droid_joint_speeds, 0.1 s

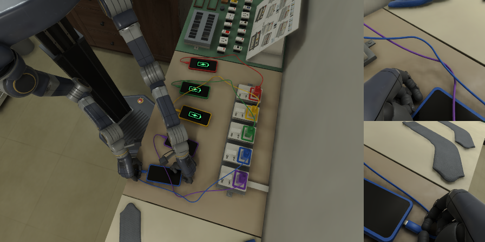R joints 75 -21 -73 101 -39 -56 61, 468 -176 -4, 30 22 -93, 59 -81 0, 0, tips 18 39 106, 19 53 108, 7 45 62, -10 43 56, -22 42 50. L joints -17 42 -14 48 15 -53 36, 611 -78 3, -14 -43 -89, -99 -1 16, 20, tips 16 -23 105, 17 -72 108, 6 -44 74, -10 -40 66, -21 -39 59. Torso joints 579. Base. Camera 708 -115 920, -26 25 -93, 75 66 -4

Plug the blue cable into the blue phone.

[0.05, 0.02, -0.05, -0.02, 0.01, -0.01, 0.01, 1.00, 0.000, 0.000, 0.000, 0.000, 0.000, 0.000, 0.000, 0.000, 0.000, 0.000, 0.000, 0.000, 0.000, 0.000, 0.000, -0.02, 0.00, 0.00, 0.00, -0.01, 0.00, 0.03, 0.79, 0.000, 0.000, 0.000, 0.000, 0.000, 0.000, 0.000, 0.000, 0.000, 0.000, 0.000, 0.000, 0.000, 0.000, 0.000, 0.000, 0.000, 0.000, 0.00]
